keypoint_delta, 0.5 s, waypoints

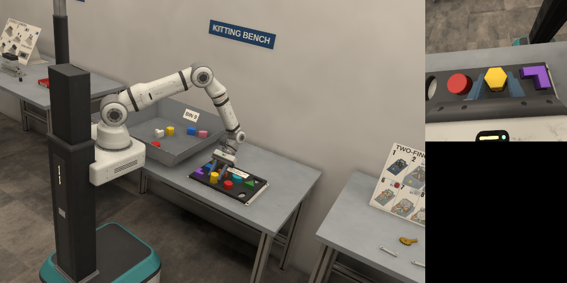R 130 893 1455, -39 71 -59, -84 0 55, 41. Base. Camera 945, 6 44 90, 99 -13 0

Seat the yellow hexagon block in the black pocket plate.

R500510500492501506508501495 B500500500
